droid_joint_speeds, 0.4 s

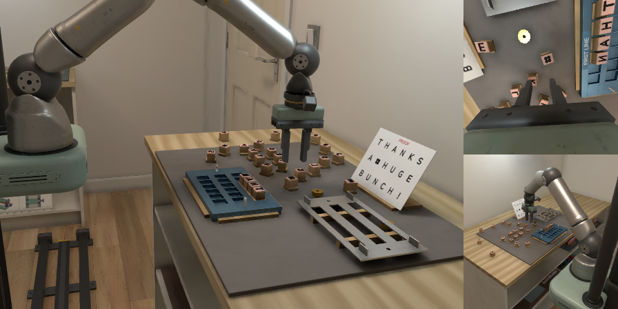R joints 9 46 -18 82 16 55 64, 606 -216 73, 0 0 -100, -100 10 0, 34. Torso joints 521. Base. Camera 140 -1156 411, 30 90 -31, 95 -30 3

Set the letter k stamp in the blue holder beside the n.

[0.00, 0.10, 0.01, -0.18, 0.02, 0.08, 0.08, 0.69, 0.000, 0.000, 0.000, 0.000]
